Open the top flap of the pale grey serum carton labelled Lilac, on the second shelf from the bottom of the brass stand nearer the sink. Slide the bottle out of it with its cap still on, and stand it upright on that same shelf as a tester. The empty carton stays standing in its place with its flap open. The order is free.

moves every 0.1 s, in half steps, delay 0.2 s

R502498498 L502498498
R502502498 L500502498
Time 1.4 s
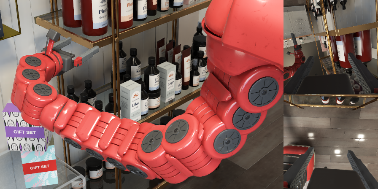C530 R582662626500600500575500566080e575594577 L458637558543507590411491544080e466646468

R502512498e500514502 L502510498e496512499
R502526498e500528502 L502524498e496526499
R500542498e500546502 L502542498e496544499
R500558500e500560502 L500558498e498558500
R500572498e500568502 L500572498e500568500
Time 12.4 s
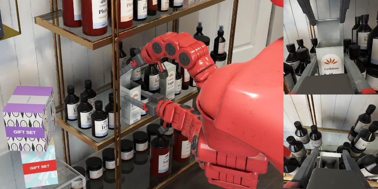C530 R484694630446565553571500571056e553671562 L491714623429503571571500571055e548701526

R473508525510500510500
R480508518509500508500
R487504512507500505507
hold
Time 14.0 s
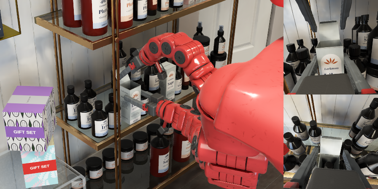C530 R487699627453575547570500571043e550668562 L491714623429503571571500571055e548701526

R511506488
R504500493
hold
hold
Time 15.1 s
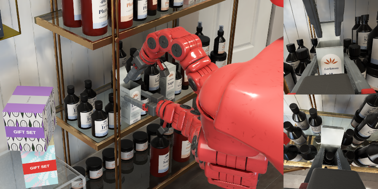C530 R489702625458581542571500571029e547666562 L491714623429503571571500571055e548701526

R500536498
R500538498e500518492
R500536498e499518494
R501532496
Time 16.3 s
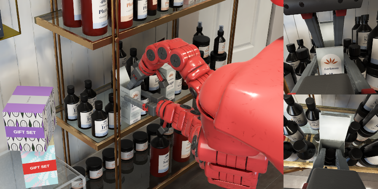C530 R489711625459581541571500570023e548671560 L491714623429503571571500571055e548701526

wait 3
R500486498502500500500
R503474496
R503452494506500503500
R505434493507500505500
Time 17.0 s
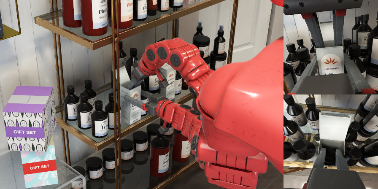C530 R489711625459581541571500570023e548671561 L491714623429503571571500571055e548701526

R508418491508500510500
R508406489510500512500
R511398488514500513500
R515396487515500515500
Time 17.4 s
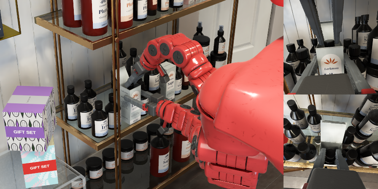C530 R490702624457578544571500570023e551668561 L491714623429503571571500571055e548701526

R516396481515500515500
R519400475513498515500e548486518
R521402474514498513500
R523408474510498510500
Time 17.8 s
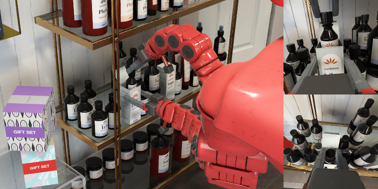C530 R491689623452572549571500570023e556666562 L491714623429503571571500571055e548701526

R521422478509500508500
R516440481505500505500
R511464488
L500496498
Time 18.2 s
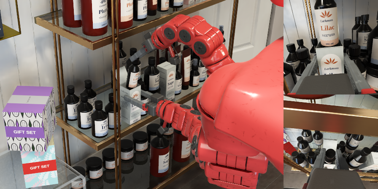C530 R495674619447566554571500570023e563662564 L491714623429503571571500571055e548701526

hold
hold
hold
R513496496500500500500
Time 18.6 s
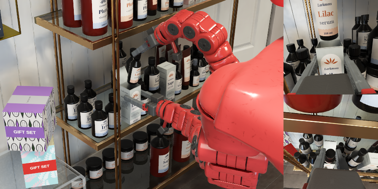C530 R496671618447565554571500570023e563661564 L491714623429503571571500571055e548701526

R531496498498500498500 L499496496500500500509
R563498500495500495500
R590502508491500492500
R611516526488502489500
R619534548486506487500 L503498496
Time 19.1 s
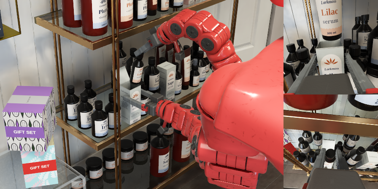C530 R501671618448566554571500570023e569660567 L491714623429503571571500571064e548701526

R616550572486510487500 L508498491
R611564589486514487500 L516498483
R607572599488516489500 L527496469e516516471
R604574604490516490500 L537496458
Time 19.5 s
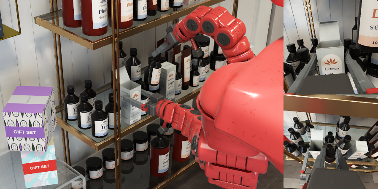C530 R517676625453573550573500568023e580660572 L491714623429504571571500571064e549702525

R603576606491516492500 L547492448
R603576606495514493500 L556484446
R603578606495514493500 L561486439
R601574608497514495500 L563482437
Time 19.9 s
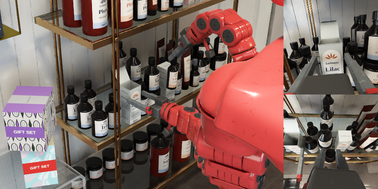C530 R531686639459577548577501563023e583662575 L496714618430504571571500571064e551704520

R597570607499514496500 L556488444
R588570603499514496500 L542492453
R559560595
R520548585500508498500 L511496484
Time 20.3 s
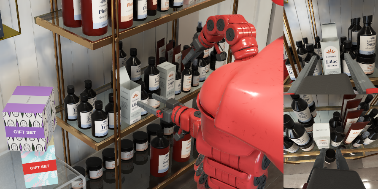C530 R547699657465580548582501557023e585664582 L506712609430504571571500570064e550711509

R485534575500504498500
R463522564
R463516544503500496500
R471514525
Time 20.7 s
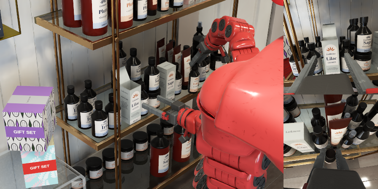C530 R551708671467581549584502554023e580658589 L508712606430504571571501570064e550712508

R484512511
R493514505
R496508501
hold
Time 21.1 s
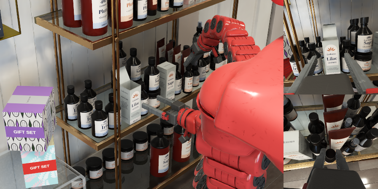C530 R547710675468581549584500554023e577654592 L508712606429504571571500571064e550712508

hold
hold
R498498498500500500515
R501496496
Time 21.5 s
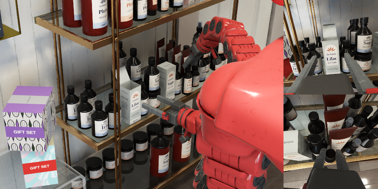C530 R547712675468581549584500554023e577653592 L508712606429504571571500571064e550712508

R504488491498500498500
R510480482496500497500
R519466465493500495500
R532458449487500491500
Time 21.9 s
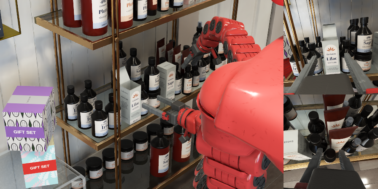C530 R547711675468581549584500554038e577653592 L508712606429504571571500571064e550712508

R543458429480500486500
R551460416475500483500
R550470420474500485500
R539478434478500488500e502474490
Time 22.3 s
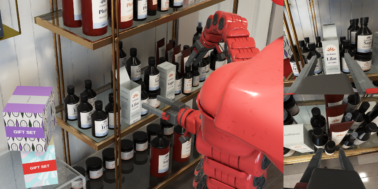C530 R552705667473586543584500554038e578653588 L508712606429503571571500571064e550712508

R527484458
hold
hold
hold
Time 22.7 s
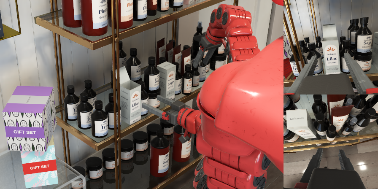C530 R557702659477591535584500554038e578651587 L508712606429504571571500571064e550712508

hold
hold
hold
hold
